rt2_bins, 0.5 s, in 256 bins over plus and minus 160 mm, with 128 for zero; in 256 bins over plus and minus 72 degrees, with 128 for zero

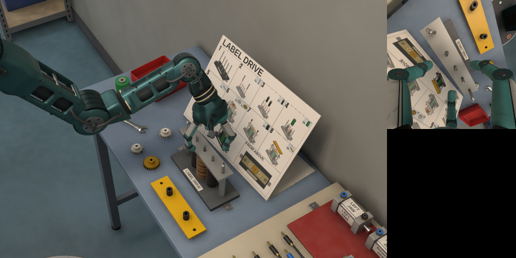R 553 -148 164, 0 0 -100, -45 89 0, 86, tips 0 -51 153, 44 26 152, -44 25 153. Base. Camera -37 -922 1263, 39 56 -74, 82 -57 1

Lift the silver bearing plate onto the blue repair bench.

0 128 128 98 128 128 128 107 128 128 128 128 128 128 128 128 128 128 128 128
